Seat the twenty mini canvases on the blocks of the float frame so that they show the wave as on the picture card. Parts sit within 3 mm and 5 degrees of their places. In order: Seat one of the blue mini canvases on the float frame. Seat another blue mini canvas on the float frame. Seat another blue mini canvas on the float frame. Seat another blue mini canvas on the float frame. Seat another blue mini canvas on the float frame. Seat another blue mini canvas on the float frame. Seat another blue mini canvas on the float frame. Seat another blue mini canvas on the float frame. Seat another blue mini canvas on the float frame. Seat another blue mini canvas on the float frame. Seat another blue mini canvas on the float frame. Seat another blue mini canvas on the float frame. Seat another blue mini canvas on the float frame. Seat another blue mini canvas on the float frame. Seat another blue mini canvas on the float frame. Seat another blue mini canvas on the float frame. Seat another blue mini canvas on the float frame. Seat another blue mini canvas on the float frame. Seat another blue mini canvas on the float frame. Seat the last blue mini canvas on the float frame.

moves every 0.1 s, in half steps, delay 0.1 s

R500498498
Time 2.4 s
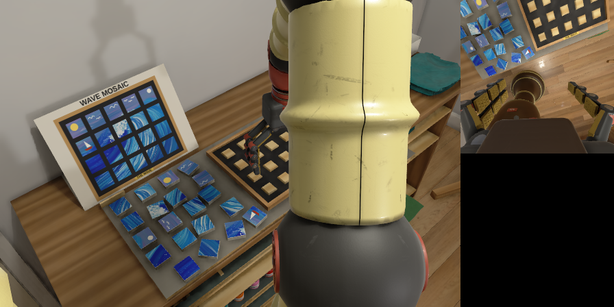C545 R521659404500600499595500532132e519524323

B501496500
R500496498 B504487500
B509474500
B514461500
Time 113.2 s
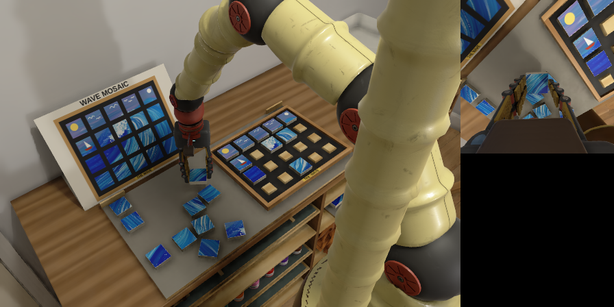C545 R468711445499600499600501494050e511562390

R583496534500584500500
R583496534500586500500
R581496534500586498500
R581496534500586498500
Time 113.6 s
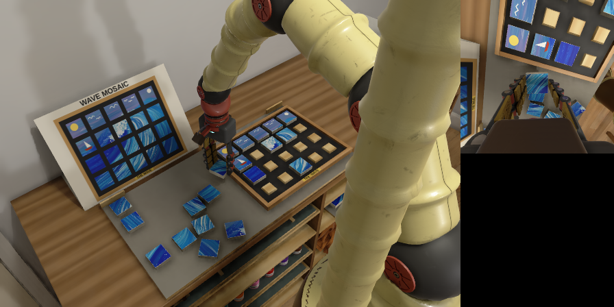C545 R484711452499600500578501438050e520560394

R581498534500586498500
R581496534502586500500
R583496534502584500500
R583496534500584500500
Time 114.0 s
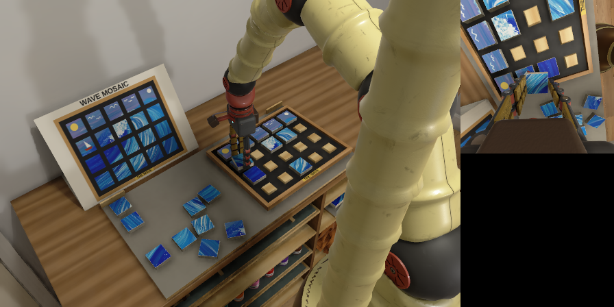C545 R500711459499600500529500404050e529560397

R583498534500586500500
R581498536500586498500
R581502534500586498500
R579504533500582498500
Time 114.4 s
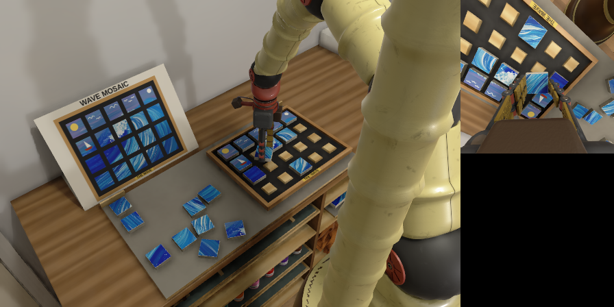C545 R519711467500600500462500407050e540561402

R570510529502572500500
R556512523502558500500
R535514513502538498500
R518510506500520498500
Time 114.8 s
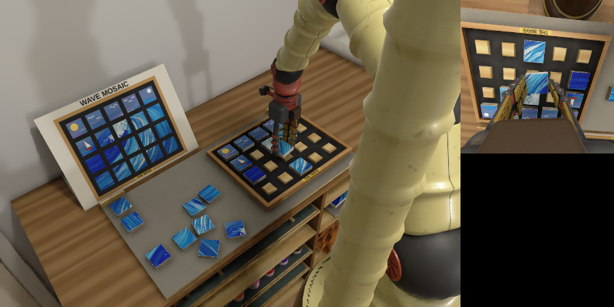C545 R531713472499600500426500432050e545563405

hold
hold
R500496498
hold
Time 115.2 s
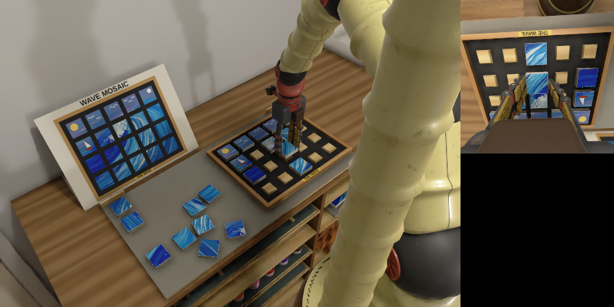C545 R533715473500600500421500439050e546564406

hold
R502504500
R500512500
R500520498
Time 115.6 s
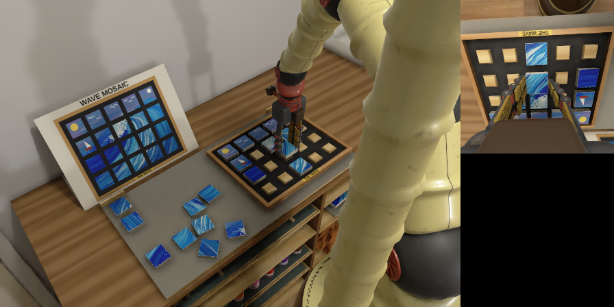C545 R533716473500600500421500439050e546564407

R500522498
R502520498
R502514498
R500510498
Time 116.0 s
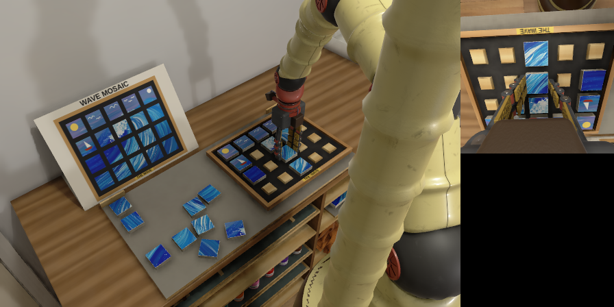C545 R533720473500600500421500439050e546568409

R500506498502500500510
Re495508516
hold
hold
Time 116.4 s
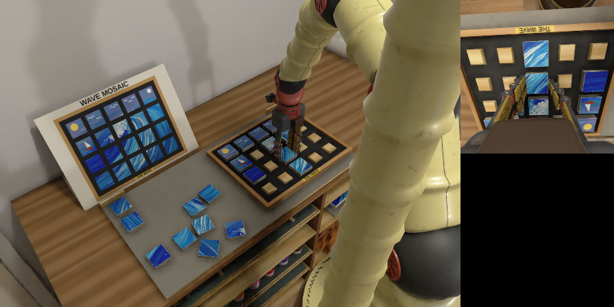C545 R533722473500600501421501439051e545569409

hold
R502496498500500500495
hold
hold
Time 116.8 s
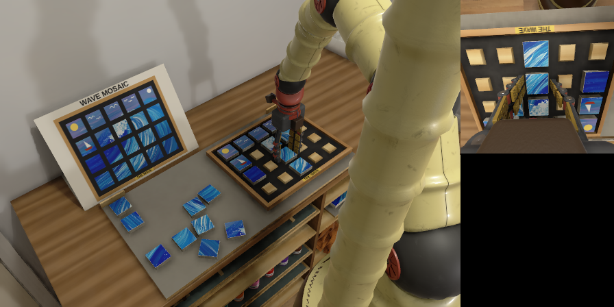C545 R533722473500600500421501439060e545569410

hold
hold
hold
R500480498
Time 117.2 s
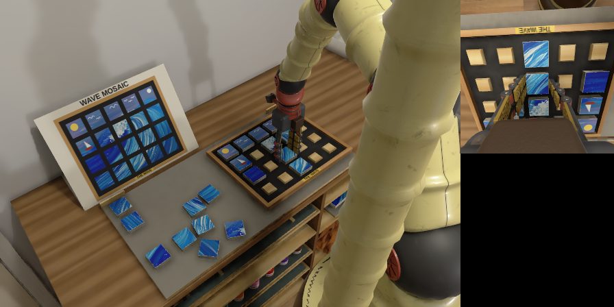C545 R533722473500600500421501439053e545569410

R500462498
R495454493500496500500
R488460483500492500506
R467468465500480500500
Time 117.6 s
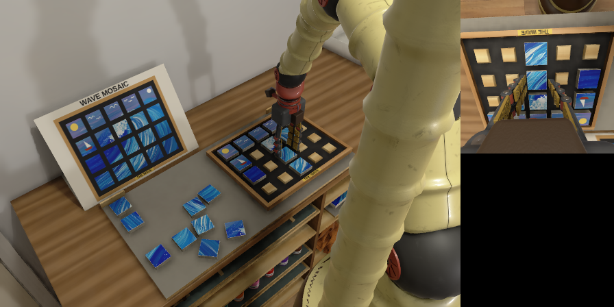C545 R532716473500600501422501438053e546565407

R445472445500466500500
R423480423498454500500
R410484409498446500500
R403492403500442500500
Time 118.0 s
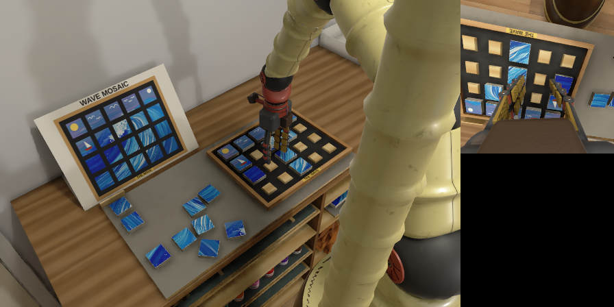C545 R520711461500600501440501420059e540558400

R403496401500440500500
R403498401498440502500
R403496401498440502500
R403498401498440502500
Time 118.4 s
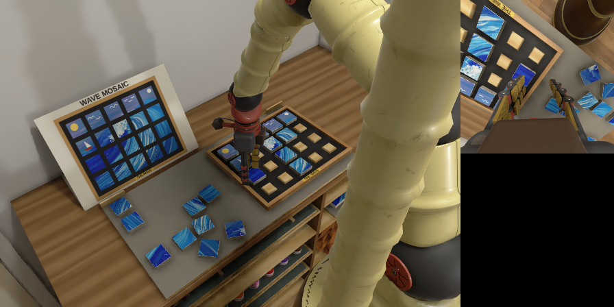C545 R500711441501600501478501402059e529554390

R403496401498442502500
R403498401498442502500
R403498403498440502500
R405504401498440502500
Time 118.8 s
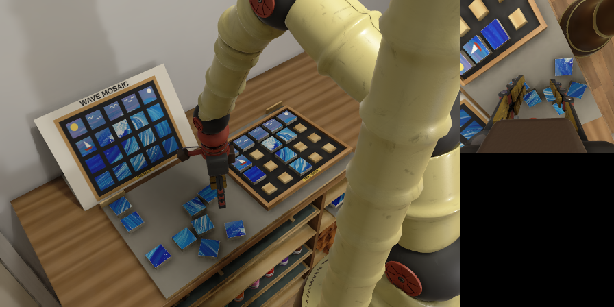C545 R477710419500600501525501403059e514552377

R407512403498444502500
R417520416498450502500
R434526434498460502500
R460524458498474502500
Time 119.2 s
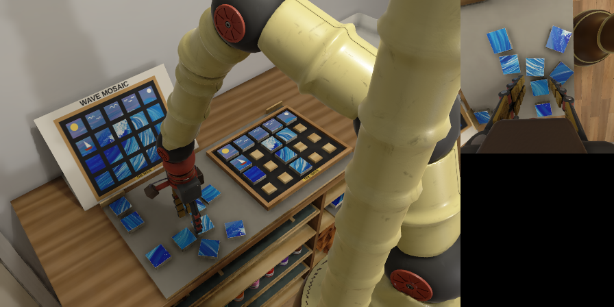C545 R461714404500600501555501416059e505554370

R480518478498486502500
R493506491
hold
hold
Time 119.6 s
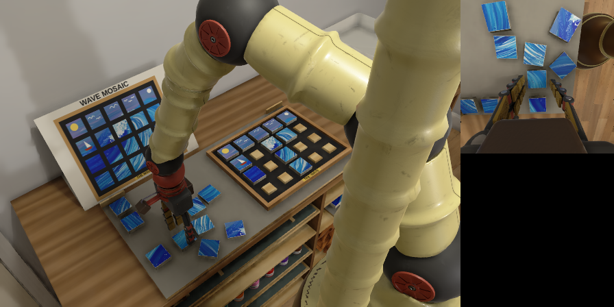C545 R457717399500600500562500422059e500557368

hold
R502508500
R502520500500502500500
R504528500
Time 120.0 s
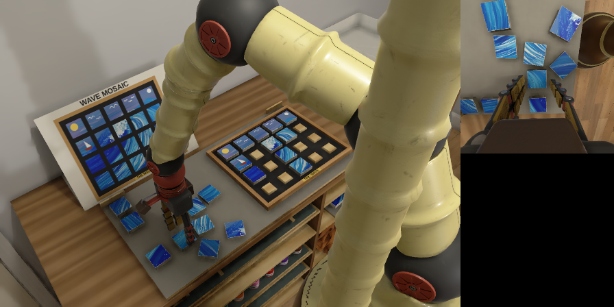C545 R457719400500600500562500422059e500557368

R502526500
R504520498
R502514498
hold
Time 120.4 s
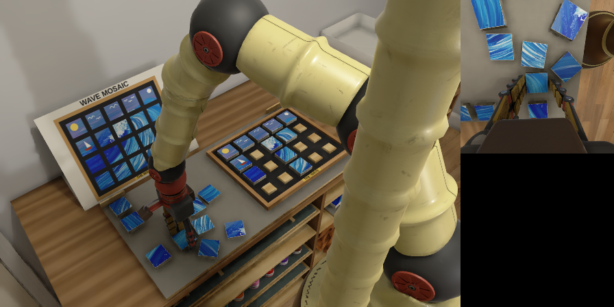C545 R457724400500600500562500421059e498562370

R502500498
hold
R504496498500500502488
hold
R502496498500500500500
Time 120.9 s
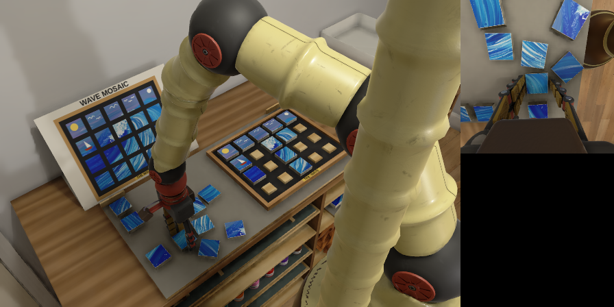C545 R457725400500600500562500421059e497562370

hold
hold
hold
hold
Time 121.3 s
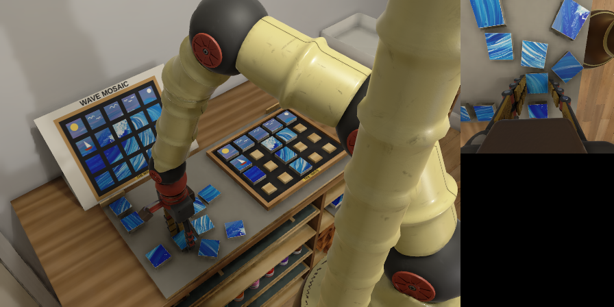C545 R457725400500600500562500421050e497562370

R502498500500500500495
hold
hold
R504480498
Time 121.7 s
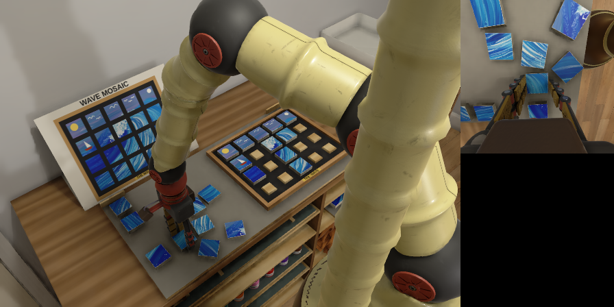C545 R457725400500600500562500421050e497562370

R504462500
R506448505500498500500
R515450511500494500500
R531454533500486500500
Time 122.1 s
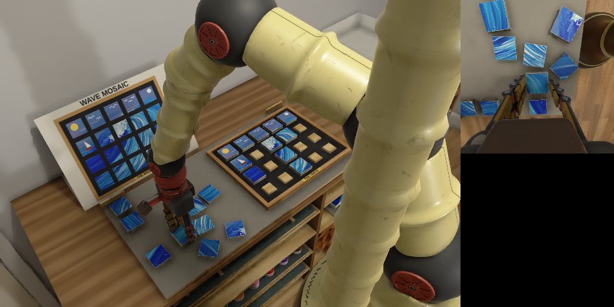C545 R458717401500600500563500422050e501556369

R549460555500478500500
R567470579500468500500
R580480592500462498500
R587488598500458498500
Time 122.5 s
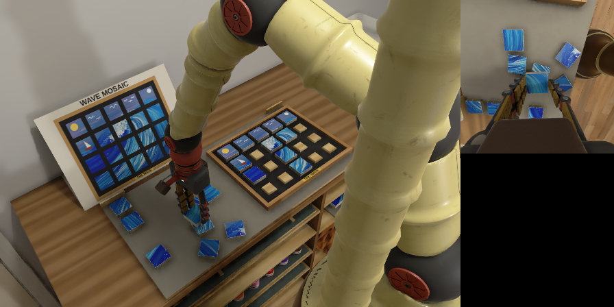C545 R468711412499600500575501434050e508553372

R587494600502458498500
R587496599502458498500
R587498599502458498500
R587496601502458498500
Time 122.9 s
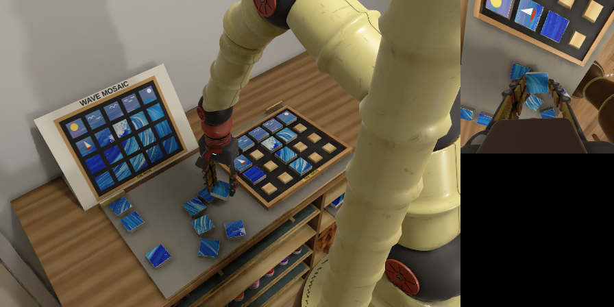C545 R485711433499600499591500459050e519554383

R589496601502458498500
R589496601502458498500
R589498601502458498500
R587498601502458498500
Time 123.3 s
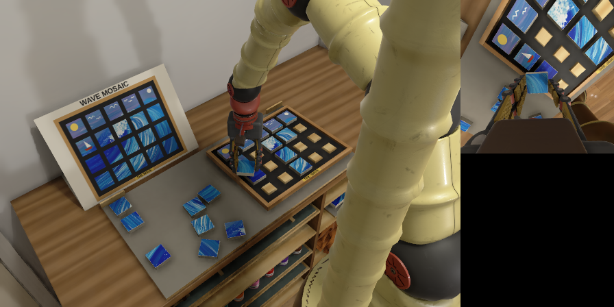C545 R503710453499600499599501487050e529557394

R587496600502458498500
R587498599502458498500
R587496600502458500500
R587498599502458500500
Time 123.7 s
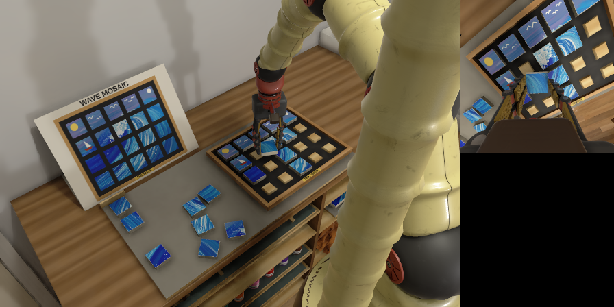C545 R520711473499600499599501517050e539562404

R587496600502458498500
R587502599502458498500
R583504596502460498500
R573512583502466498500
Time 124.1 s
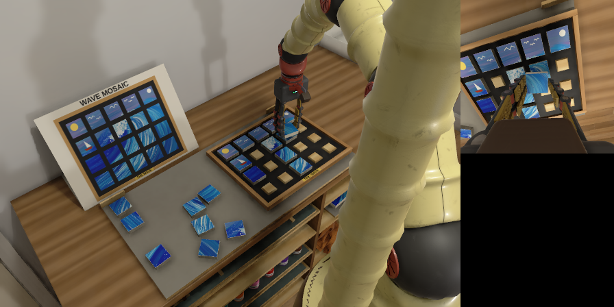C545 R538711494499600498589501545050e549571414

R558516566502472498500
R536514540502482498500
R516508520502490500500
R502502504
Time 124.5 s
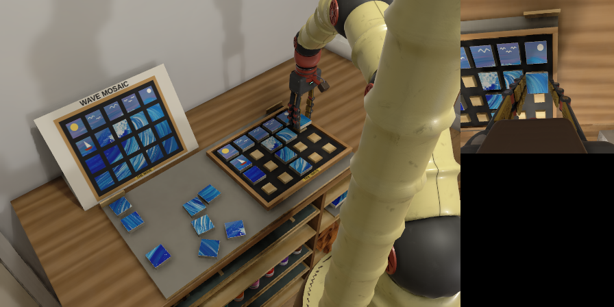C545 R549714506500600499580501560050e555581421

hold
hold
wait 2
R498496496
hold
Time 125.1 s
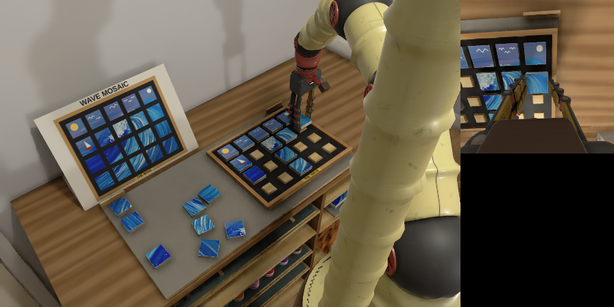C545 R549715506500600499579501561050e556582422

hold
R498496498
R498496498
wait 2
R500504498
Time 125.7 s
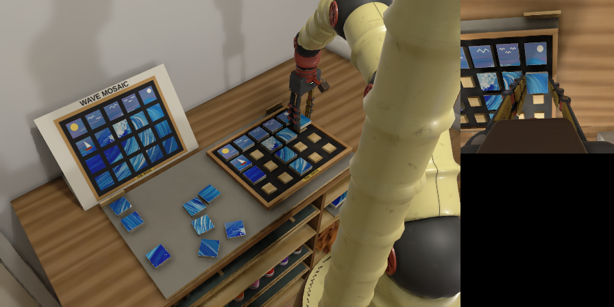C545 R549715506500600499580501561050e555582422

R500512498502498500500
R500518498
R498518498
R498516498
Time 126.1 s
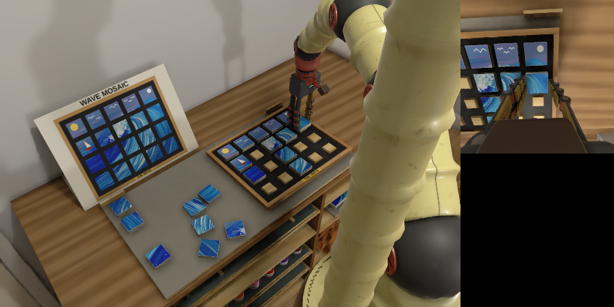C545 R549718506499600499579501561050e555584422

R498514496
R500510498
R500506498500500500510
hold
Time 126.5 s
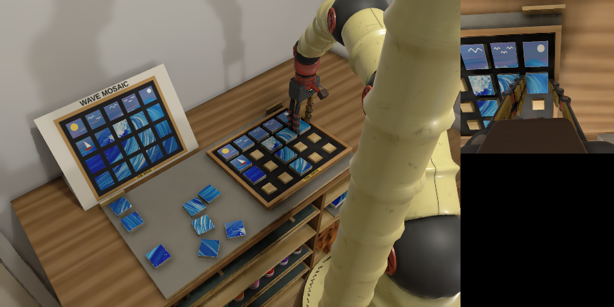C545 R549721506500600500579501561050e555586423

hold
hold
R500498496500500500503
hold
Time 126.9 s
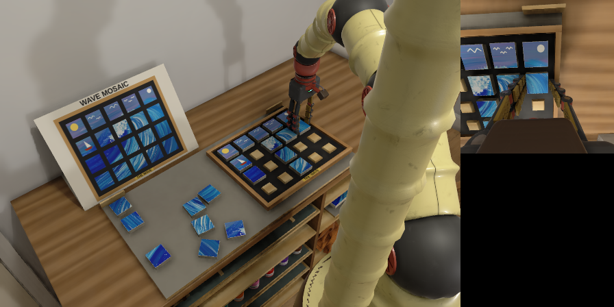C545 R549722507499600499579501561058e555587424

R498496496500500500492
R498498496
hold
hold
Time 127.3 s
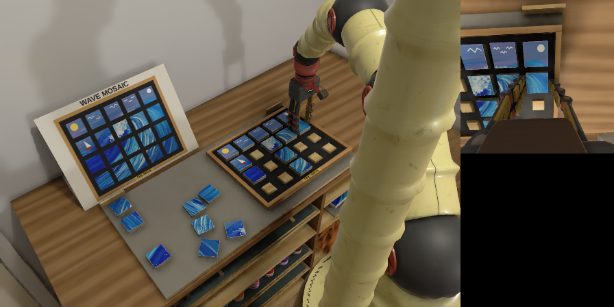C545 R549722506500600499579501561052e555587424

hold
hold
R500494498
hold
hold
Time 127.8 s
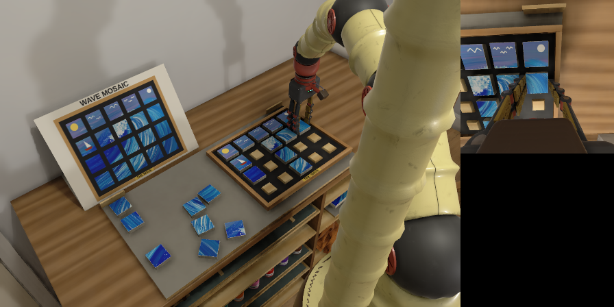C545 R549722506499600499579501561052e555587424

hold
R500478498
R500462496
R497452492500498500500
R492460481500496500507
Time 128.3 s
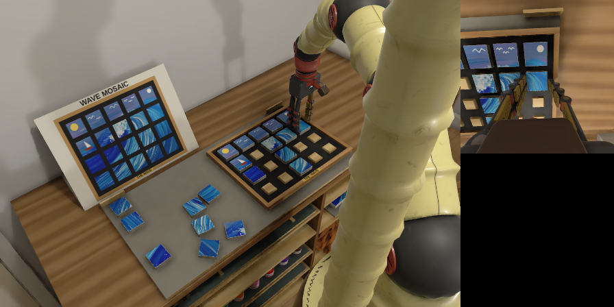C545 R549717506499600499579501561052e555584423

R478468458500488498500
R464472434500480498500
R446478407500472500500
R440484390500468500500
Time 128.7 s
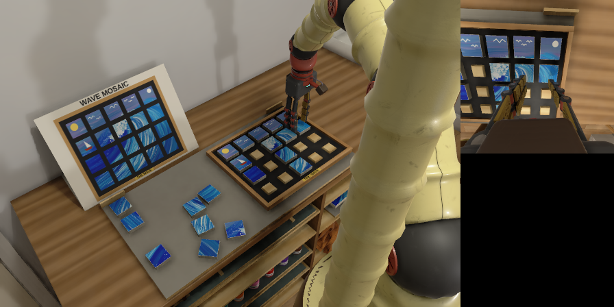C545 R542711494500600500570500571056e552572415

R435492381498464500500
R435494381498464500500
R435498383498464500500
R437498382498464500500
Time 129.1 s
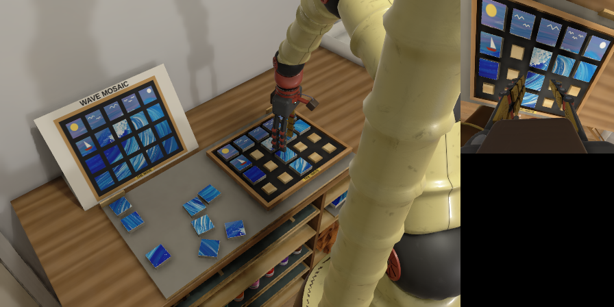C545 R530710474500600500553499585059e546563406

R437498382498464502500
R437498382498464502500
R435498381498464502500
R435498381498464500500
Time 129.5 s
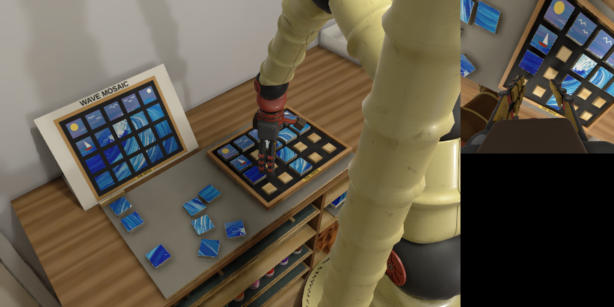C545 R517710450501600500530499595059e538555395

R437496382498464500500
R436498384498464502500
R436504384498466502500
R438512388498466502500
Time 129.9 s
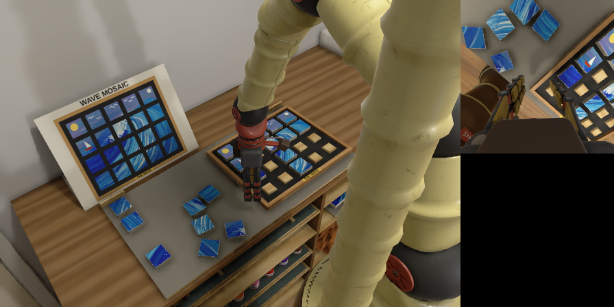C545 R503710426501600501505499600059e530550383

R447520401498470502500
R457526420498476502500
R475524449498484502500
R486516475498492502500
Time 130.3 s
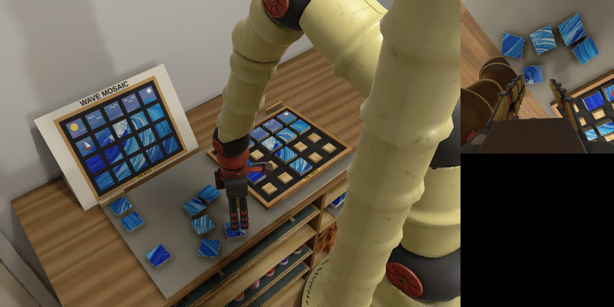C545 R493715407501600500485500599059e521549375

R497506492
hold
hold
hold
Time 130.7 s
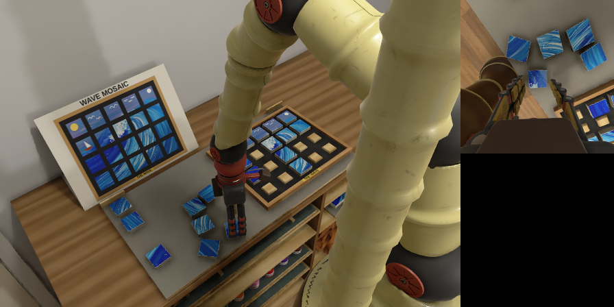C545 R492717406501600500483500599059e519551374

hold
hold
R502498502
hold
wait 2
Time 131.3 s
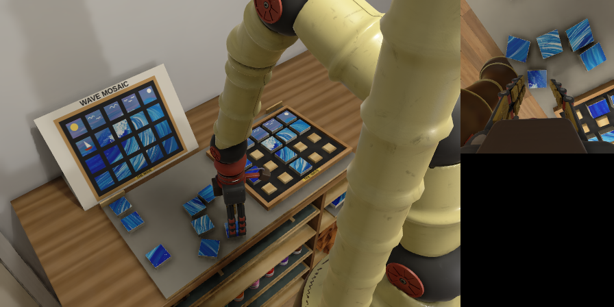C545 R492717406501600500484501599059e519551375

R502508498
R502520498500498500500
R504528498
R502526500
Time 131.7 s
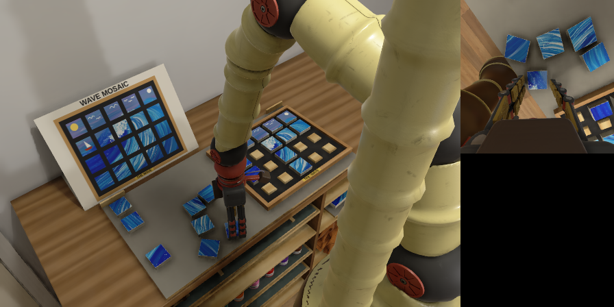C545 R492721406501600499483501599059e517554376

R504522498
R502514498
hold
hold
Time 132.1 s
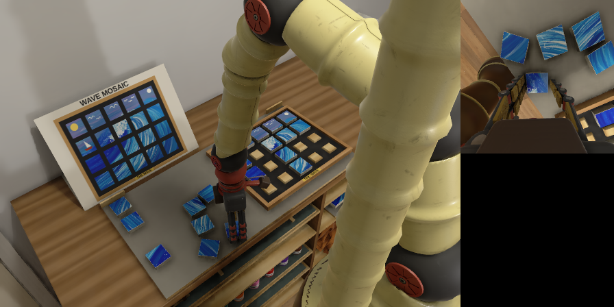C545 R492725406501600499483501599059e516557378

hold
R502496500500500500488
hold
hold
R502498498
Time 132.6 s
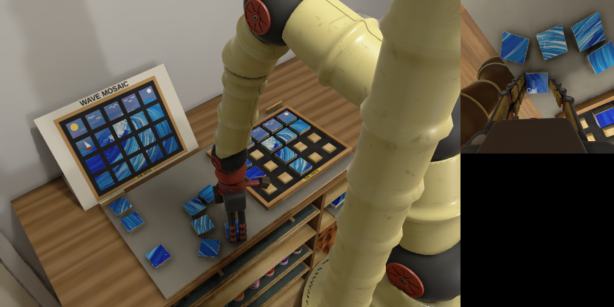C545 R492724406501600499483501599059e515557378

hold
hold
hold
hold
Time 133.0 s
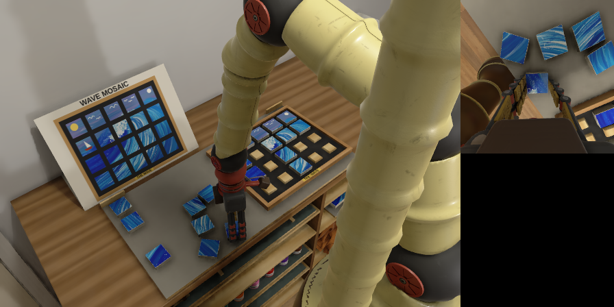C545 R492725406501600499483501599050e515557378

R502496498500500500495
hold
hold
R502480500
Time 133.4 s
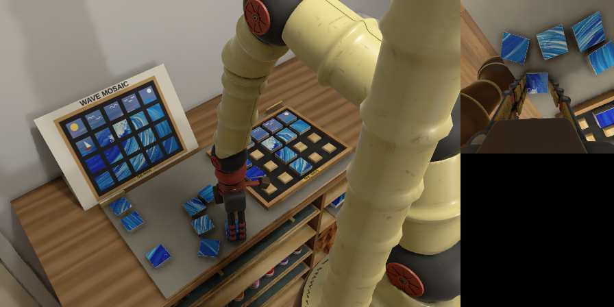C545 R492725406501600499483501598050e515557378

R502462500
R503450506
R509450515500496500500
R514454541500492500500
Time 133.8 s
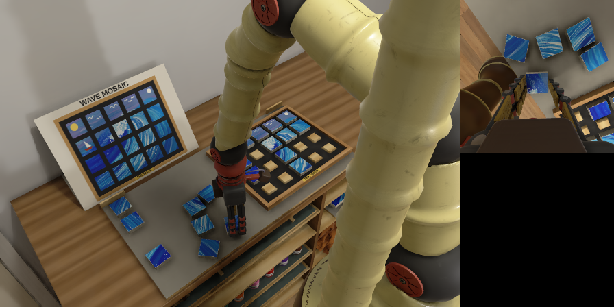C545 R492718407501600500483500598050e518553376

R520460570500486500500
R525472599500482500500
R532482613500478500500
R533488624502476500500
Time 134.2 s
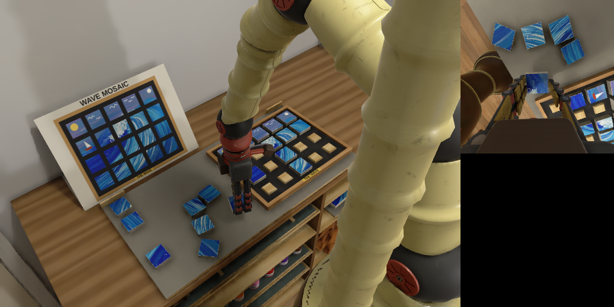C545 R496711422500600499472501596050e524550379

R535494624502474498500
R535496624502476498500
R535496624502476498500
R533500624502476500500
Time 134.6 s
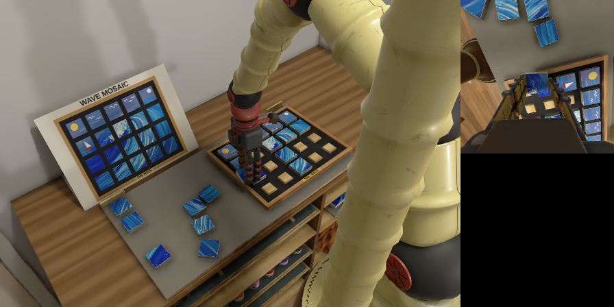C545 R503710447500600498456502590050e529555391

R533504622504476500500
R528512605504478500500
R524514585504482500500
R515514552502490498500
